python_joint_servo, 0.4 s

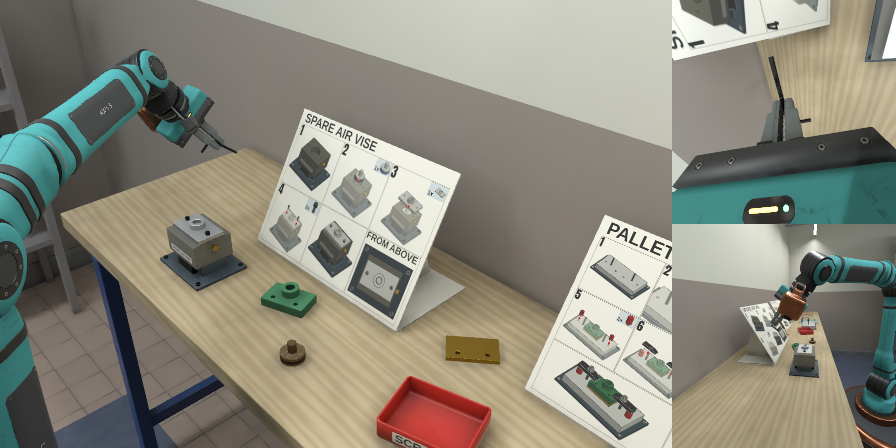R joints -35 -2 93 -28 59 -44, 672 322 1100, 64 -4 -77, -77 3 -64, 5. Camera -73 -764 1678, 61 60 -52, 69 -72 -3
arm.servo_j([-0.614, -0.037, 1.620, -0.480, 1.038, -0.774])
arm.gripper.move(0.005)

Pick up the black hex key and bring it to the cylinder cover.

arm.servo_j([-0.860, -0.107, 1.922, -1.281, 1.299, 0.156])
arm.gripper.move(0.000)
